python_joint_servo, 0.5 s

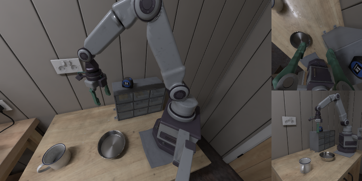R joints -24 24 104 -6 54 25, 369 145 271, 1 -9 -100, 4 -100 9, 62. Camera 43 383 565, 40 -72 -57, -87 -48 0
arm.servo_j([-0.421, 0.413, 1.808, -0.103, 0.951, 0.438])
arm.gripper.move(0.062)

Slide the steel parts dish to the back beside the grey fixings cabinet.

arm.servo_j([-0.715, 0.581, 1.841, -0.164, 0.806, 0.759])
arm.gripper.move(0.044)
